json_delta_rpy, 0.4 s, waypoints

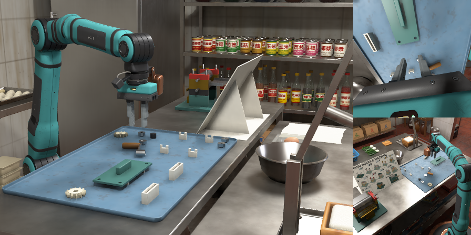R 708 -270 134, 0 1 -100, -100 -8 0, 31. Base. Camera 1422 -1436 495, -43 87 -25, 89 45 0

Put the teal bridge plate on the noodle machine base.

{"arm": {"position": {"x": 19.7, "y": -112.5, "z": -29.2}, "rotation": {"roll": -0.3, "pitch": 0.3, "yaw": -0.1}, "grip": 0.26}, "base": {"forward": 0.0, "left": -0.1, "turn_left": 0.0}}
